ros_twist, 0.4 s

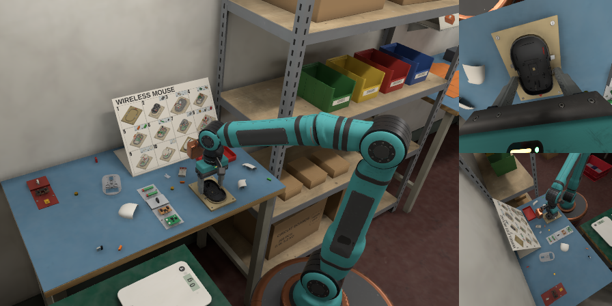R 539 16 833, 0 0 -100, 43 90 0, 75. Camera -23 1036 1829, 36 -73 -58, -87 -49 8

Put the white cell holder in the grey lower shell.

twist: {linear: {x: -0.001, y: 0.000, z: 0.020}, angular: {x: 0.00, y: 0.00, z: 0.00}}
gripper: {position: 0.074}
